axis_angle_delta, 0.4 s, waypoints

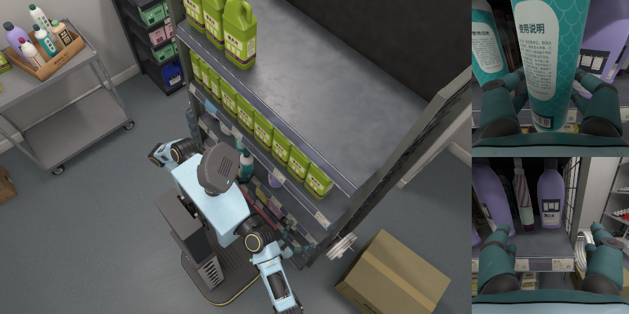R 290 -279 105, 100 1 0, 1 -100 0, 112, tips 19 -67 131, 19 67 130, -19 67 130, -19 -67 131. L 320 133 101, 100 -3 -1, -3 -100 0, 54, tips 19 34 130, 19 -36 131, -19 -36 131, -19 34 131. Base. Camera -173 -464 1655, 28 39 -88, 78 -63 -3

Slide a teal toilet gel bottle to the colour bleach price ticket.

right position: 0.0 0.0 0.0; thumb: 0.0 -0.1 0.0; index: 0.0 0.0 0.0; ring: 0.0 0.0 0.0
left position: -3.3 -0.8 0.1; rotation: 0.04 0.01 -1.00 0.9; gripper: 3.9; thumb: 0.0 -2.4 -0.6; index: 0.0 3.4 -1.1; middle: 0.0 3.6 -1.2; ring: 0.0 -3.6 -1.1
base: 0.0 0.0 0.0
